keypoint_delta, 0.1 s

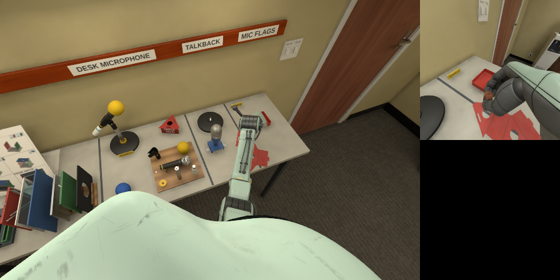R 193 783 641, -25 90 36, 84 1 54, 18, tips 20 36 148, 31 73 150, 8 73 150, -13 51 68. Base. Head 46 55. Camera 915, 0 82 57, 100 0 0

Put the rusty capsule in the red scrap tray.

R525476533517500512493500494t501515496i499493498m499493497r500500501 B500500500
